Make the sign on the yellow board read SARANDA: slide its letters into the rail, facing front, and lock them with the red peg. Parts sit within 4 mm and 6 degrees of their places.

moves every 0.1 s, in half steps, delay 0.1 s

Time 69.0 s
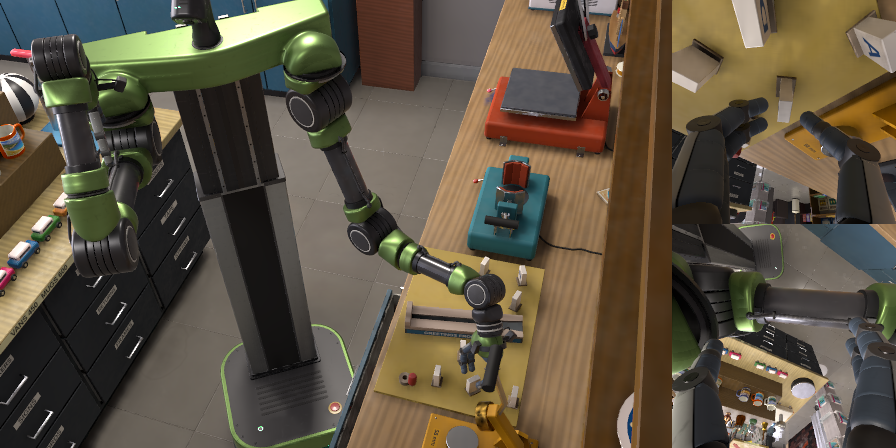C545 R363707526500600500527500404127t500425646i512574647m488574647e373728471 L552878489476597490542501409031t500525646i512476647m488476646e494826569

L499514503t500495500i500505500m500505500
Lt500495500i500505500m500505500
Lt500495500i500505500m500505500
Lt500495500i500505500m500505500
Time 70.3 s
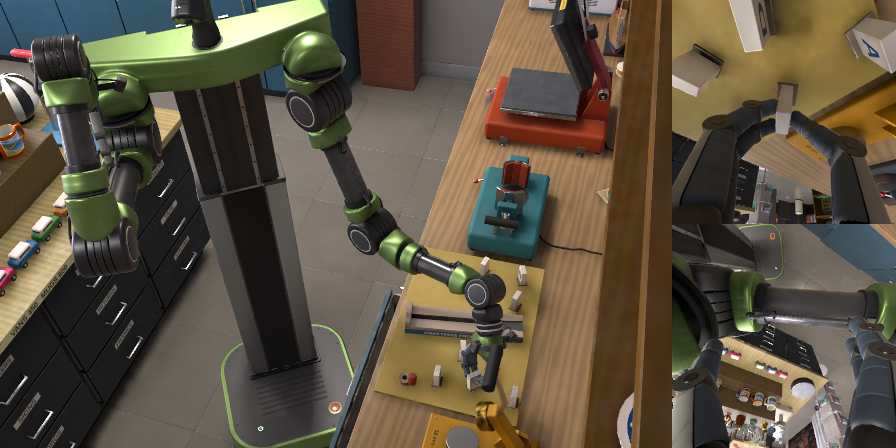C545 R363707526500600500527500404127t500425646i512574647m488574647e373728471 L553876489477597490538500407007t500512644i512487646m488487646e494826569

L533424531501582497500
L538446537497596490500
L537468540493600481500
L533486542486600467500
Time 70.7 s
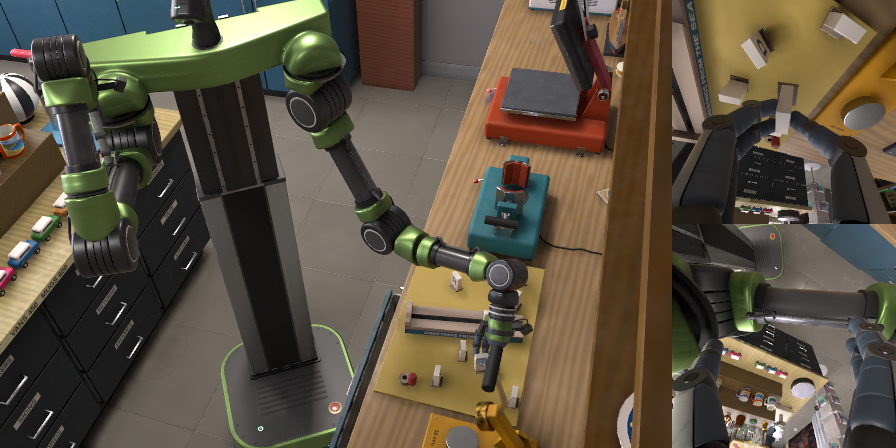C545 R363707526500600500527500404127t500425646i512574647m488574647e373728471 L558863494477597501495500400007t500512644i512488646m488487646e504821564

L529494542481596451500
L524496541481592438500
L524498541487588431500
L526498541498586428500
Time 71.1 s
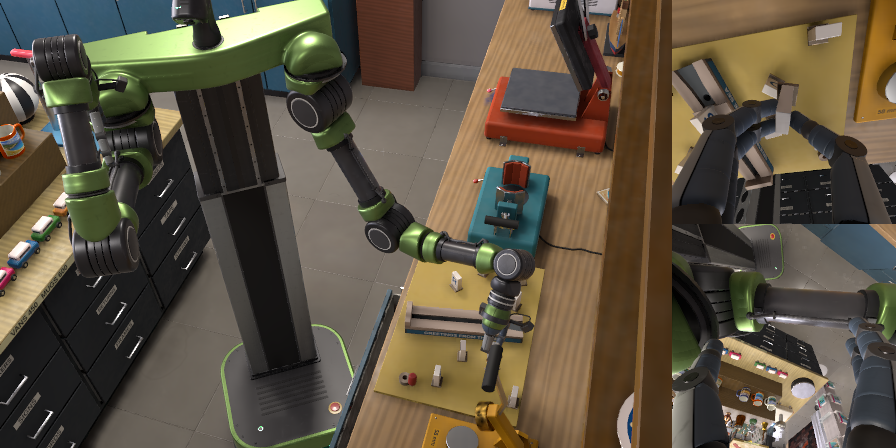C545 R364707526500600500527500404127t500425646i512574647m488574647e373728471 L564861501503600498440501420007t500512644i512488646m488487646e504821566

L528500540511586430500
L530500539524584435500
L533502540537584440500
L533502540547582446500
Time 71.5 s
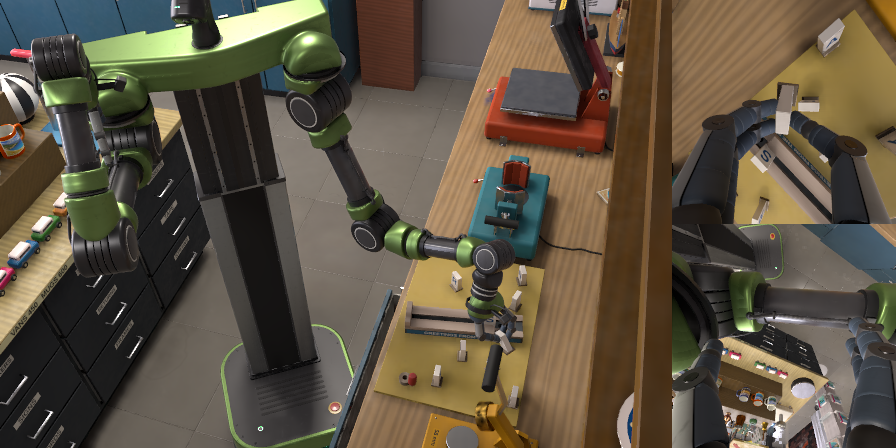C545 R363707526500600500527500404127t500425646i512574647m488574647e373728471 L570861508541591489415534460007t500512644i512488646m488487646e496826572

L533500542554582452500
L533500542557580457500
L534500543560580458500
L536500543560582464500
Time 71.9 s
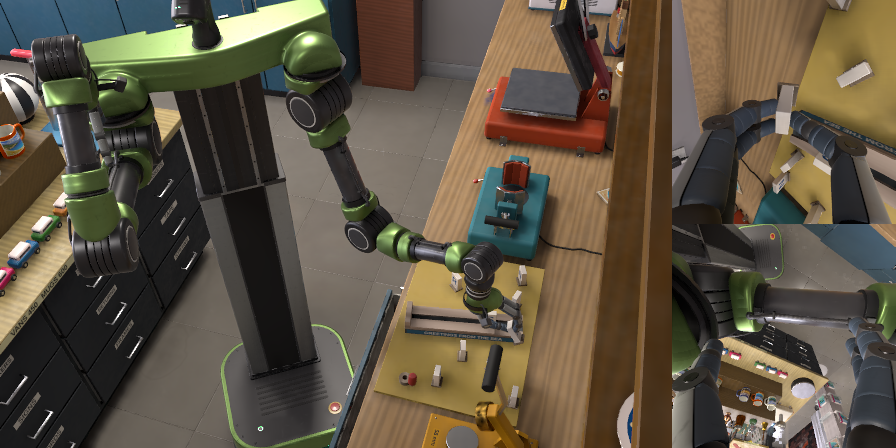C545 R363707526500600500527500404127t500425646i512574647m488574647e373728471 L577862515562578488424563516007t500512644i512488646m488487646e491828573

L537498544563584470500t500472483i500526486m500526486
L539498543564584480500
L539498543565584491500
L539504539562584510500
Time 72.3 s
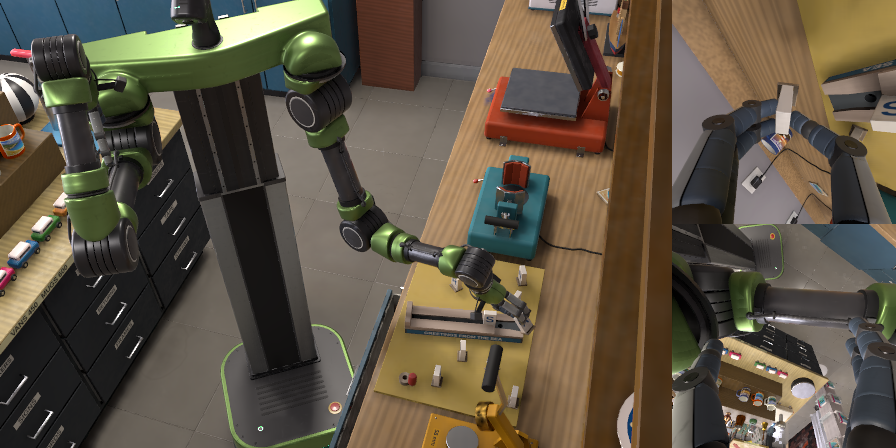C545 R363707526500600500527500404127t500425646i512574647m488574647e373728471 L584862522569570481459559570007t500512644i512488646m488488646e488829575

L538510537560584529500
L538524533555578545500
L534536530549572552500
L526542521534554543500
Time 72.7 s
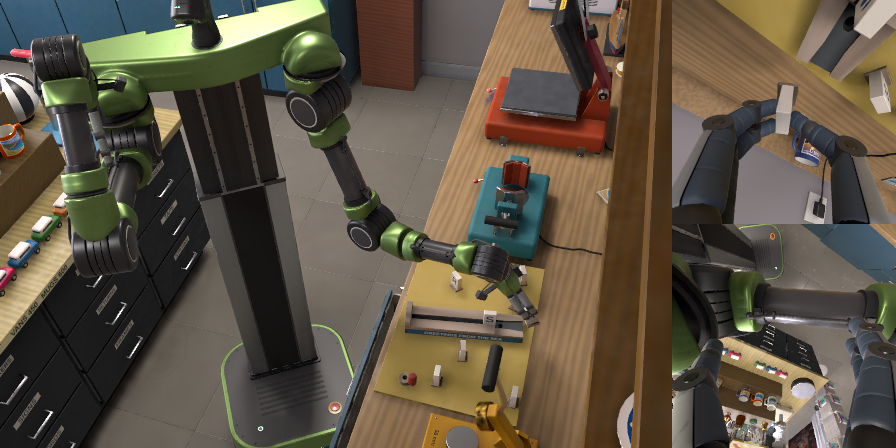C545 R363707526500600500527500404127t500425646i512574647m488574647e373728471 L591864528548585479497526597007t500512644i512488646m488488646e495826573

L514538515521534530500
L504524509510516515500
hold
hold
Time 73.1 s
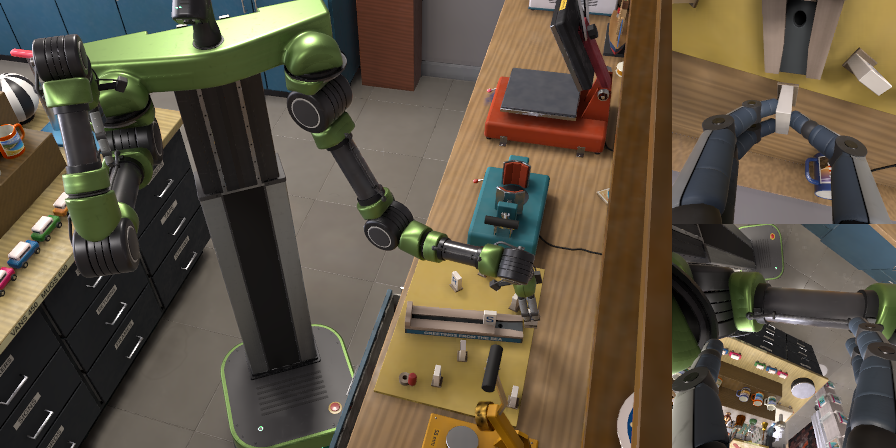C545 R364707526500600500527500404127t500425646i512574647m488574647e373728471 L594871531524596485518511598007t500512644i512488646m488488646e505822569

hold
L498498501499500498500
hold
hold
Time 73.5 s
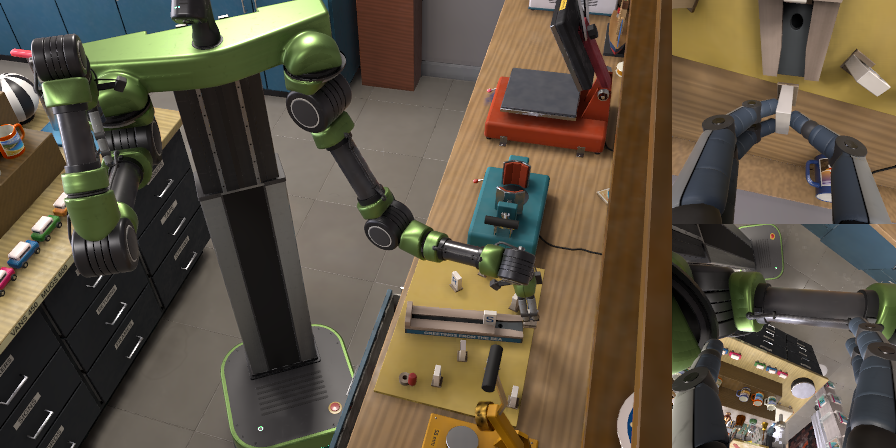C545 R363707526500600500527500404127t500425646i512574647m488574647e373728471 L594871531524596485519511598007t500512644i512488646m488488646e505822569

L498508501503500501500
L495516503504500503500
L488520503504500503500t500472484
L478516504
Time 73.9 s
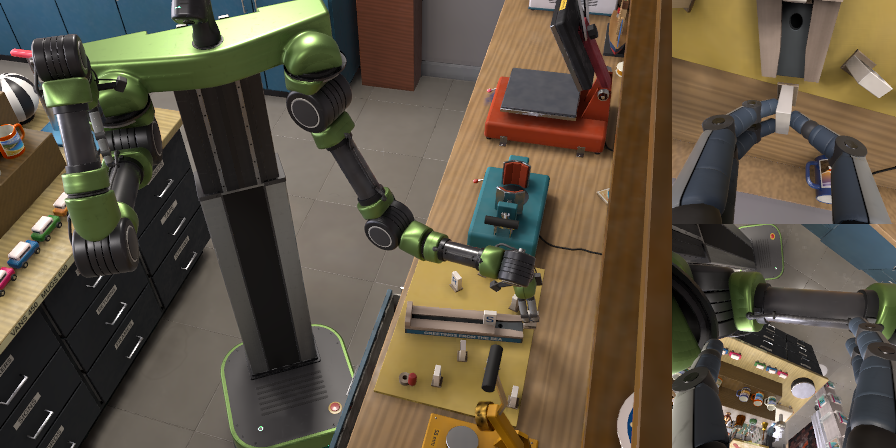C545 R363707526500600500527500404127t500425646i512574647m488574647e373728471 L594873531523596486519510598007t500512644i512488646m488488646e505822569

L461512506
L444506509
L429504514
L421500516
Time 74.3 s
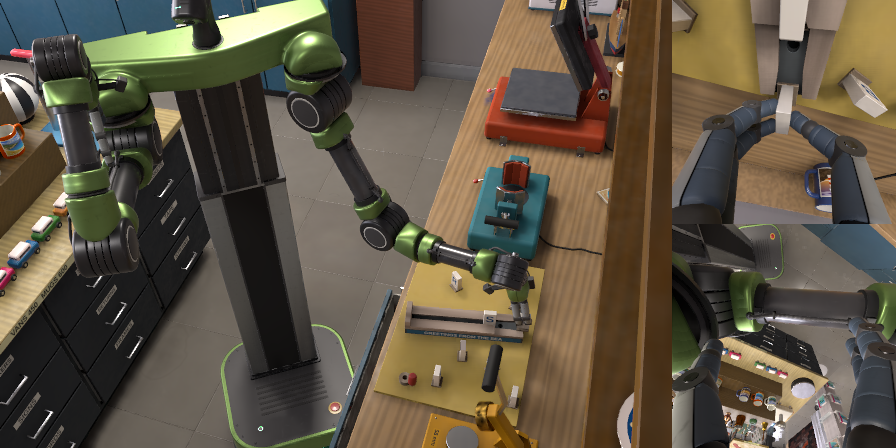C545 R363707526500600500527500404127t500425646i512574647m488574647e373728471 L588876531523597487519509598007t500512644i512488646m488488646e501824570

L420498514
L424498512
L436498511
L449500509
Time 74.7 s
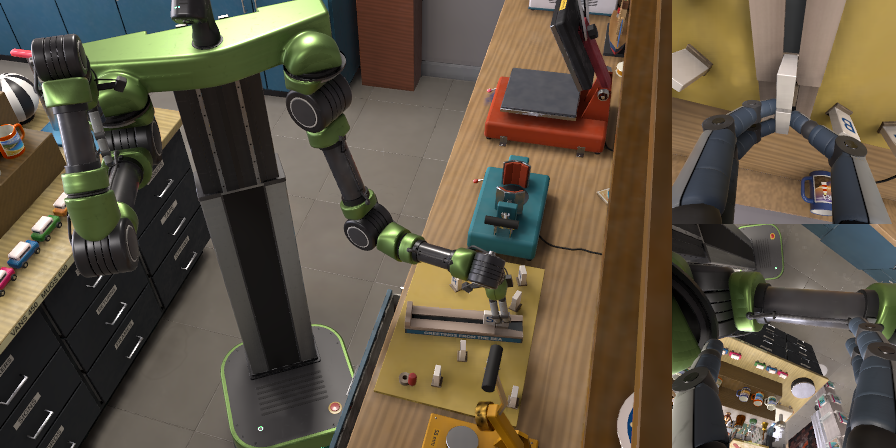C545 R363707526500600500527500404127t500425646i512574647m488574647e373728471 L575876534523596487519509598007t500512644i512488646m488488646e490829576

L470498506
hold
L495498503
hold
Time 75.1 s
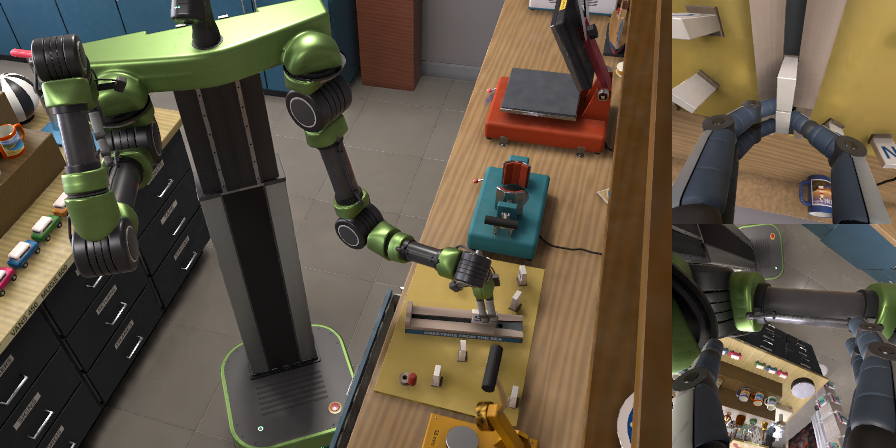C545 R363707526500600500527500404127t500425646i512574647m488574647e373728471 L569876535523596487519509598007t500512644i512488646m488488646e485830579

hold
Lt500473485i500527485
Lt500485494i500514494m500514494
L498502501t500499500i500501500m500501500
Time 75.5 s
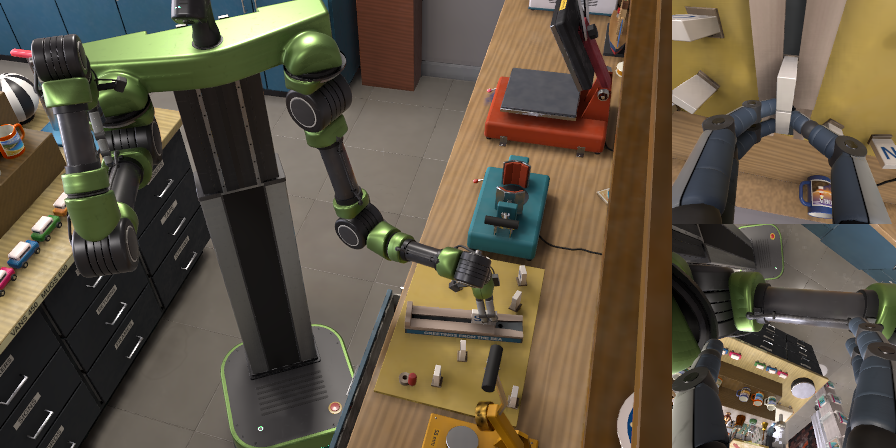C545 R363707526500600500527500404127t500425646i512574647m488574647e373728471 L569876535523597487519509598007t500512644i512488646m488488646e485830579

L498492501t500501500i500498500m500499500
L498472501t500502500i500497500m500497500
L498446505500502500500t500503499i500497499m500497499
L496422511500506500500t500508500i500492500m500492500
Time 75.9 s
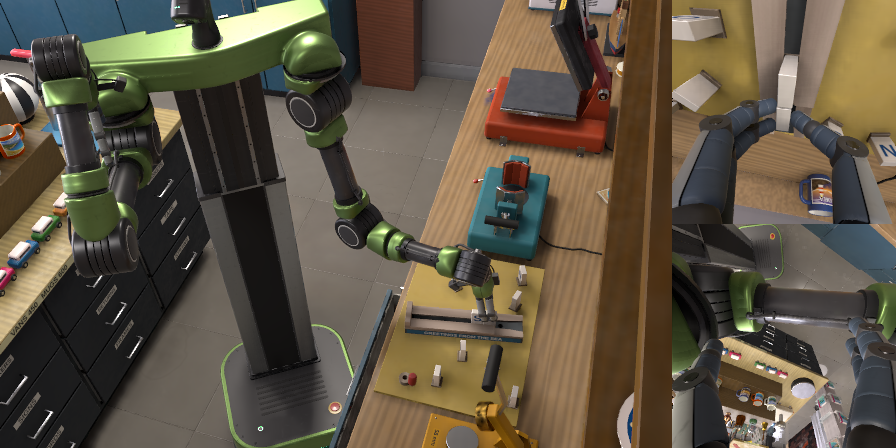C545 R363707526500600500527500404127t500425646i512574647m488574647e373728471 L568873535523597487519509598013t500515645i512485647m488485646e485830579

L483420535501524502500t500515500i500486500m500486500
L468434567502548504500t500513501
L453456600504572505500t500509501
L441476626505588506500m500496500
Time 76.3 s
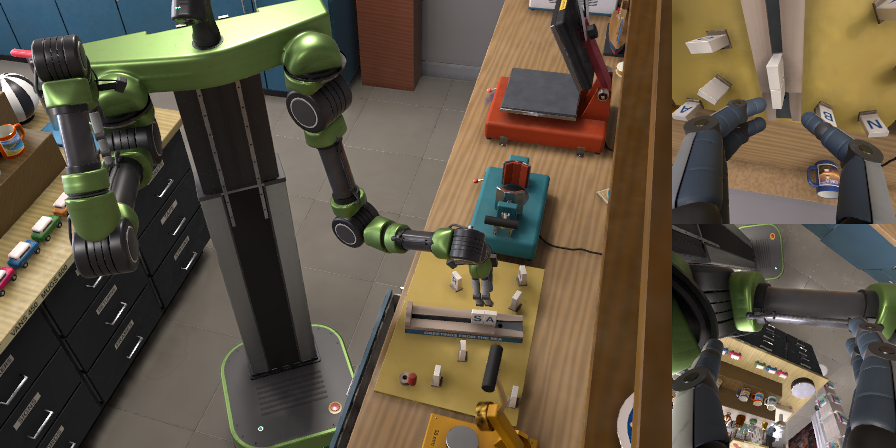C545 R363707526500600500527500404127t500425646i512574647m488574647e373728471 L565861542518597483536509593039t500528645i512472647m488473646e483831581

L437490637506594504500
L436502635508592503500
L447518615507578501500
L460538582506556499500
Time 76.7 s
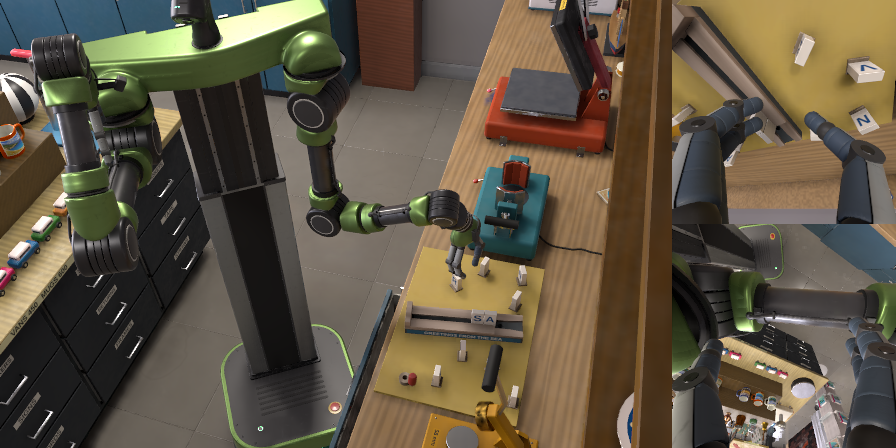C545 R363707526500600500527500404127t500425646i512574647m488574647e373728471 L555860565505598480579508561043t500531646i512470647m488470646e465833594

L477552549504532500500
L489552523
L495540509500506500500
L497524504500502500500
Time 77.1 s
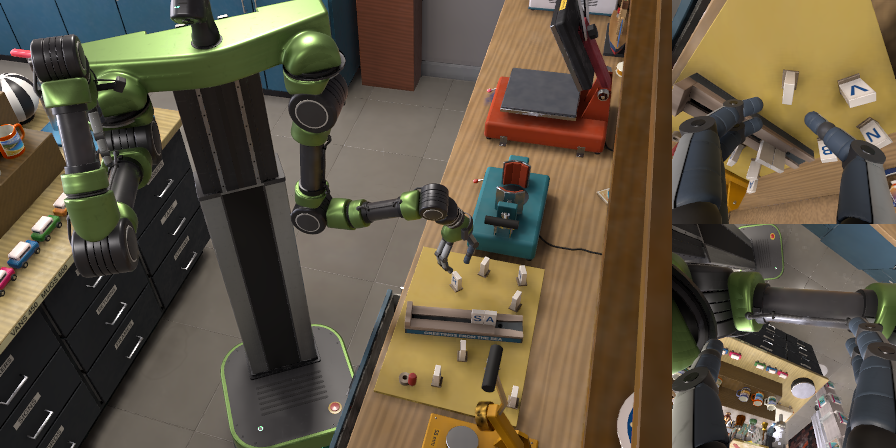C545 R363707526500600500527500404127t500425646i512574647m488574647e373728471 L551868573501598482589507544043t500531646i512470647m488470646e453832596

hold
hold
L499498503
hold
hold
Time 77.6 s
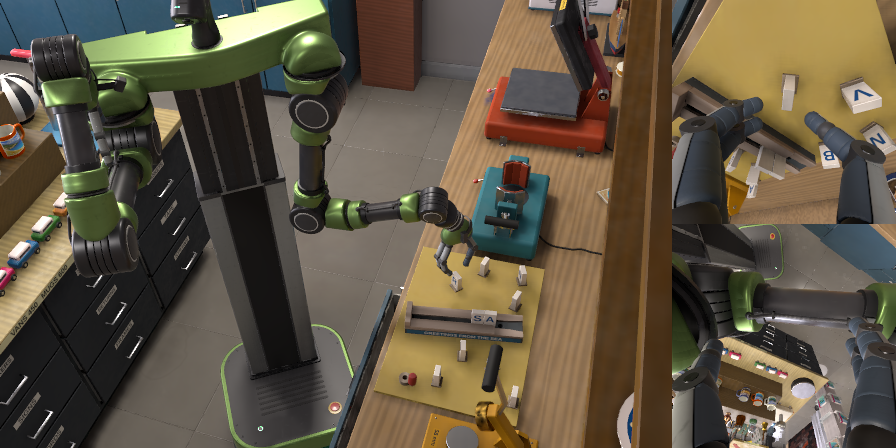C545 R363707526500600500527500404127t500425646i512574647m488574647e373728471 L551870573501598482590507544043t500531646i512470647m488470646e452832597

hold
L502500504
hold
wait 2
L500516500t500496500i500504500m500504500
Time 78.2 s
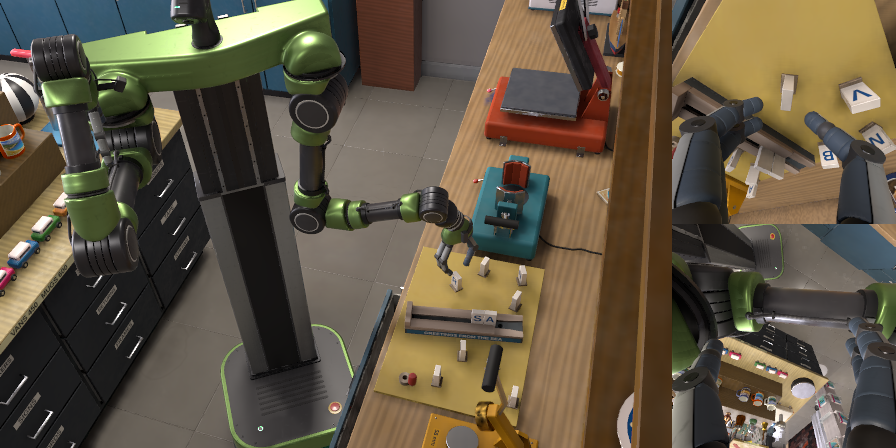C545 R363707526500600500527500404127t500425646i512574647m488574647e373728471 L551870573501598482590507544043t500531646i512470647m488470646e452832597

L500534500t500495500i500505500
L498548501t500495500i500505500m500504500
L499548503t500495500i500505500m500504500
L499540503499500498500t500495500i500505500m500504500
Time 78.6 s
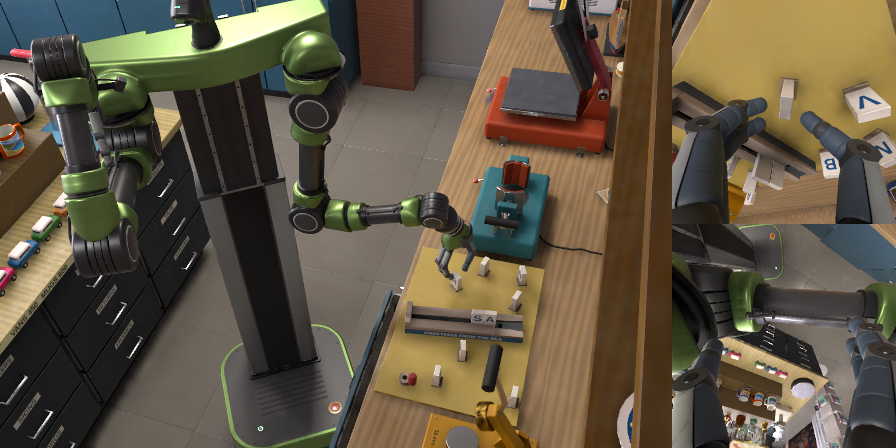C545 R363707526500600500527500404127t500425646i512574647m488574647e373728471 L551876573501598482590507544034t500526646i512475647m488474646e452832597

L499528503t500495500i500505500m500504500
L499516503t500495500i500505500m500504500
Lt500495500i500505500m500504500
Lt500495500i500505500m500504500
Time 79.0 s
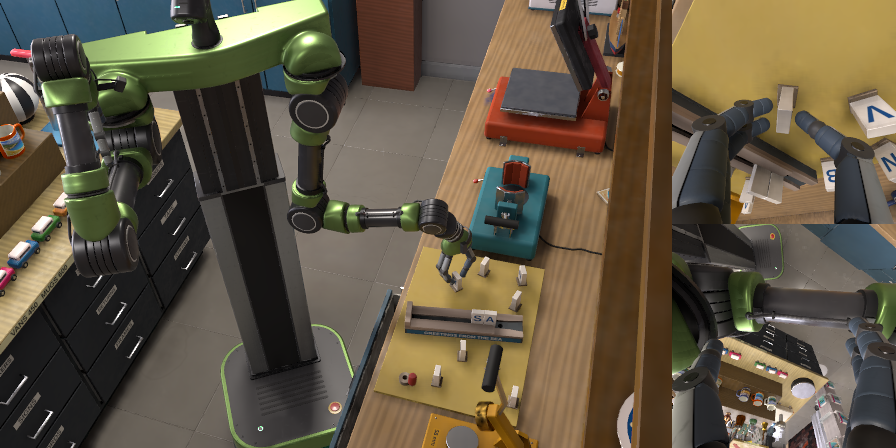C545 R363707526500600500527500404127t500425646i512574647m488574647e373728471 L551880573502598481590507544023t500520646i512481647m488479646e451831597

Lt500495500i500505500m500504500
Lt500495500i500505500m500504500
Lt500495500i500505500m500504500
Lt500495500i500505500m500504500
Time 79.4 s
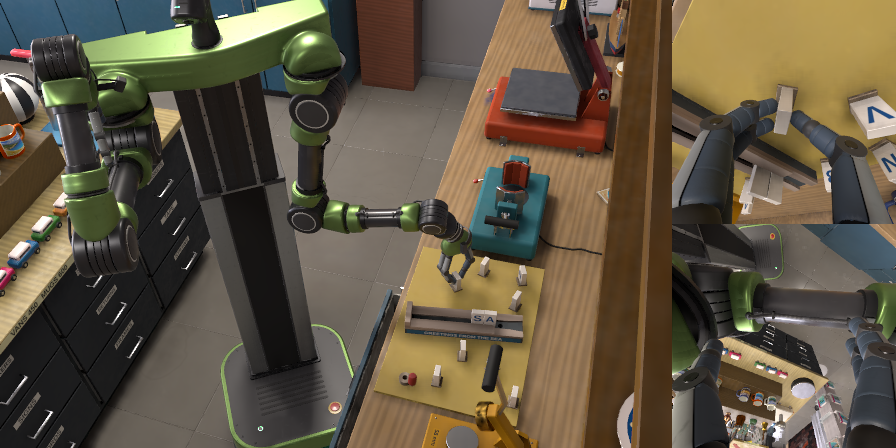C545 R363707526500600500527500404127t500425646i512574647m488574647e373728471 L551881573502598481590507544013t500514646i512486647m488483646e451831597

L498496501t500499499i500501499m500499500
L502482499t500487494i500510496m500509497
L506466495500496500500t500475486i500520491m500519492
L525446479498488501500t500468479i500527486m500526487
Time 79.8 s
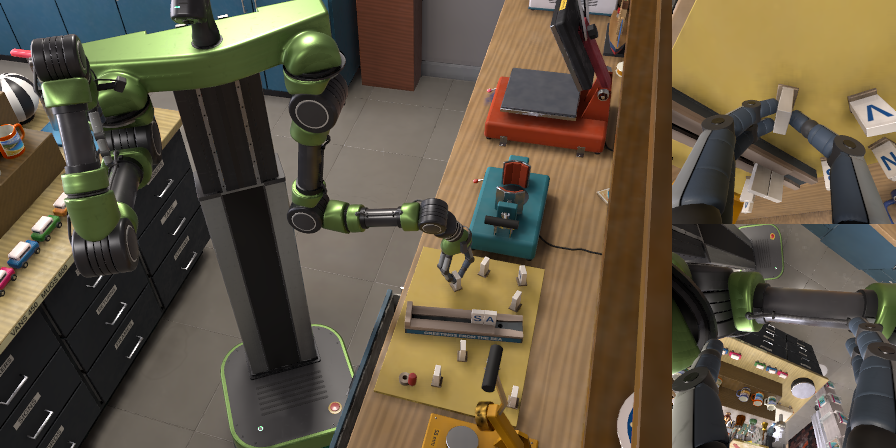C545 R363707526500600500527500404127t500425646i512574647m488574647e373728471 L551879573502598481590507544009t500512645i512487647m488484646e451831597

L544438459497476504500t500470481
L572446432497460504500
L591464414496446506500i500528486
L603482401496438506500
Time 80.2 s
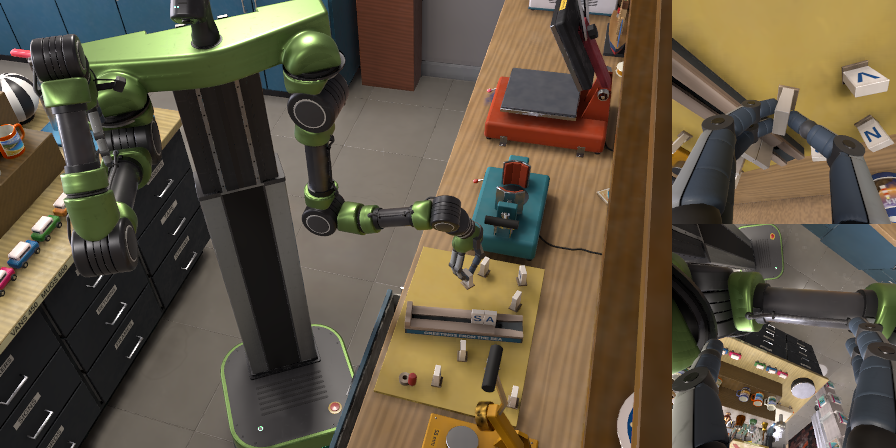C545 R363707526500600500527500404127t500425646i512574647m488574647e373728471 L560870565503598481581509558007t500510644i512487647m488485646e461833595

L608492397495434504500
L608496397495432503500
L604498399495432503500
L599500406495434503500
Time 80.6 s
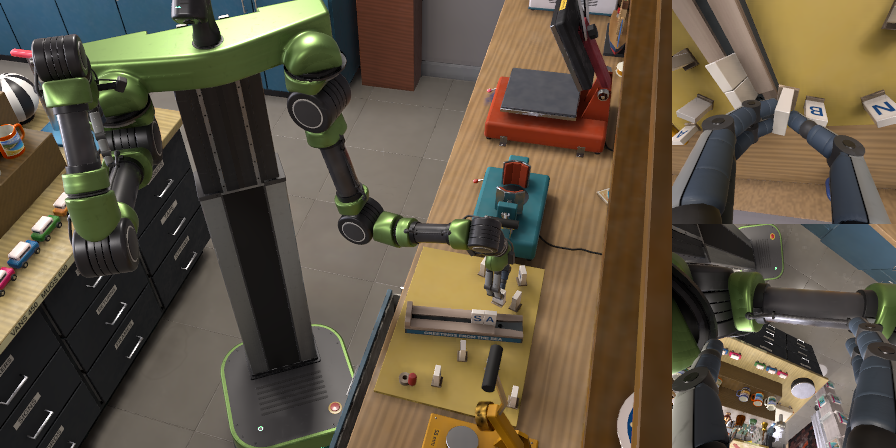C545 R363707526500600500527500404127t500425646i512574647m488574647e373728471 L579869546508598480552513585007t500510644i512487647m488485646e486831583

L586504416494442501500
L563508441496456500500
L535514463497472499500
L515510484
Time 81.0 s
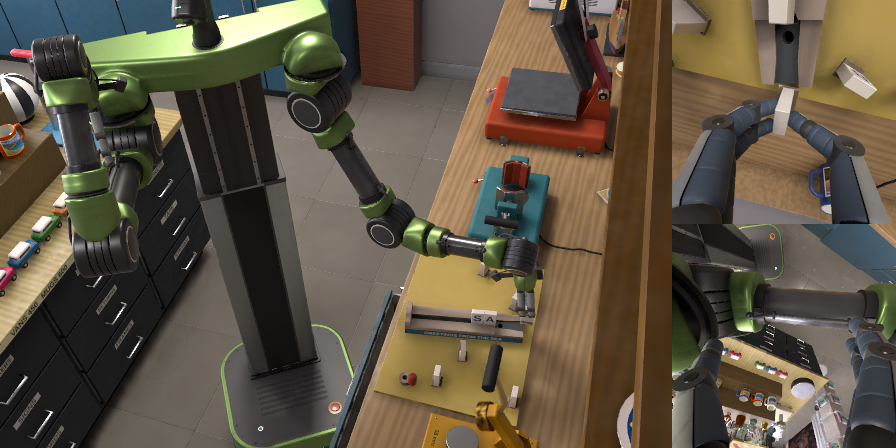C545 R364707526500600500527500404127t500425646i512574647m488574647e372728471 L593870532513597481522515596007t500510644i512487647m488485646e506822570

hold
Lt500472483i500528485
hold
hold
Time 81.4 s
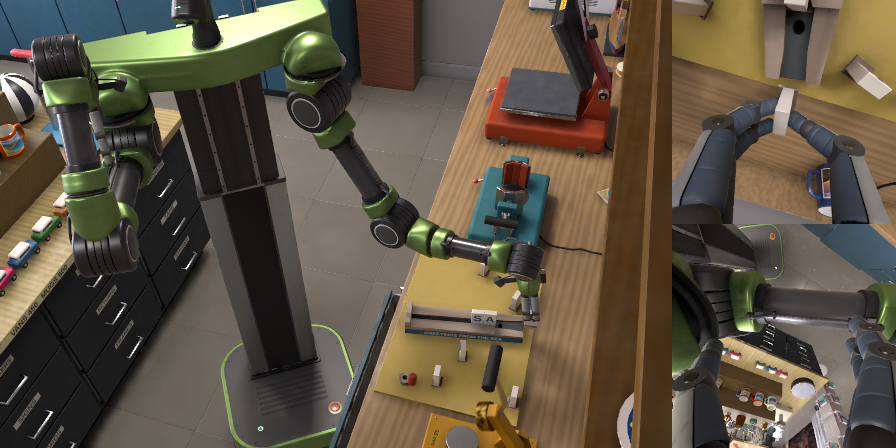C545 R363707526500600500527500404127t500425646i512574647m488574647e373728471 L594871531515597482518516597007t500510644i512487647m488485646e508820568

hold
hold
L498498501
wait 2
L495508503501492502500
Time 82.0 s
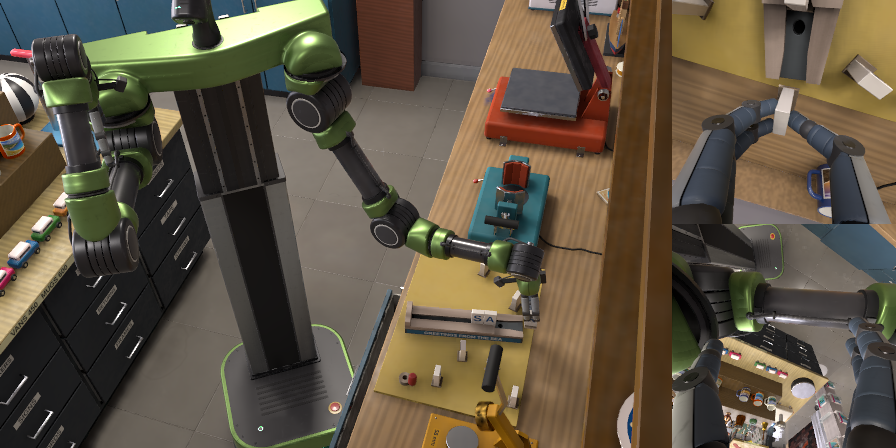C545 R363707526500600500527500404127t500425646i512574647m488574647e373728471 L594871531514597481519516597007t500510644i512487647m488485646e508820568

L491516504504484503500
L485520505504486505500
L477516507
L461510508
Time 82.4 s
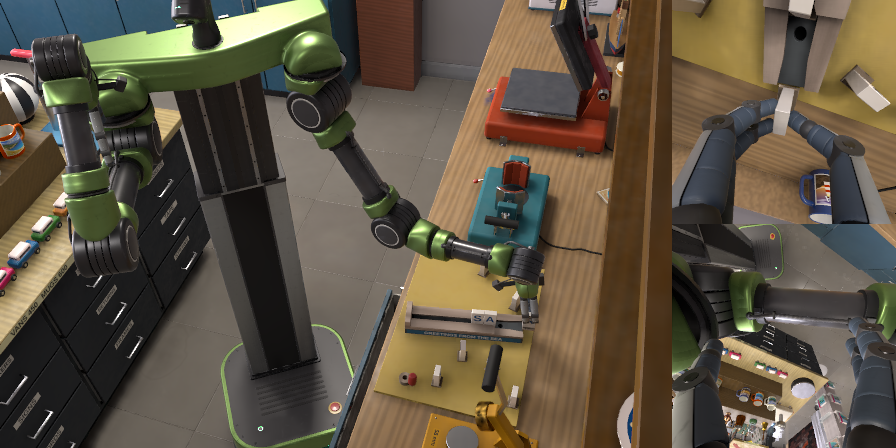C545 R363707526500600500527500404127t500425646i512574647m488574647e373728471 L593874531514598484511514598007t500510644i512487647m488485646e509820568

L445506511
L430502512
L420500514
L418498515
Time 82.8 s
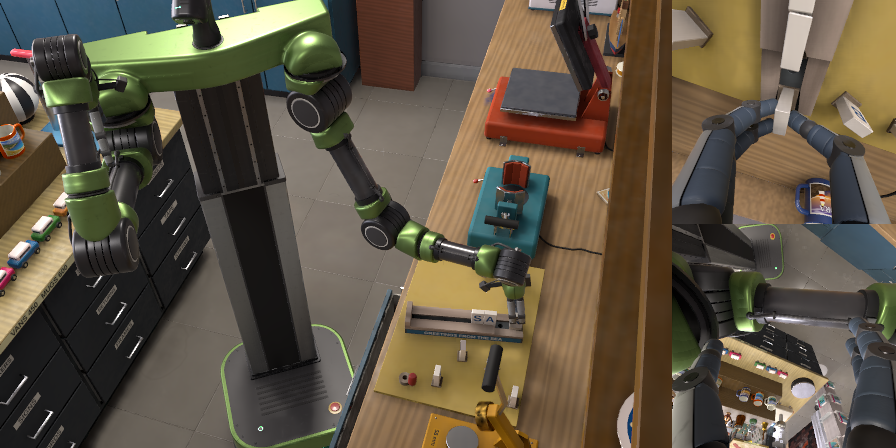C545 R363707526500600500527500404127t500425646i512574647m488574647e373728471 L583876533514598484511514598007t500510644i512487647m488485646e502823571

L422498513t500473484m500526487
L436498511
L451498508
L470498506
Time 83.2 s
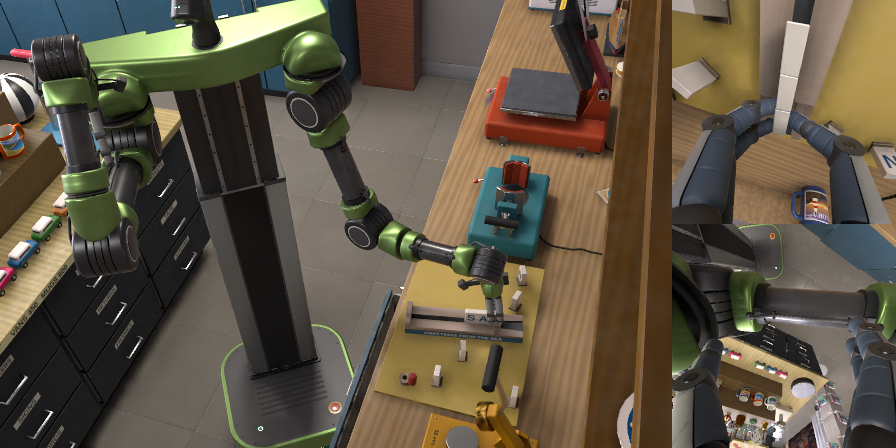C545 R363707526500600500527500404127t500425646i512574647m488574647e373728471 L571876535514598485511514598007t500510644i512487647m488485646e492828576

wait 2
L496496502
hold
L498498501t500479489i500522489m500520491
L498500501t500493497i500508497m500507498
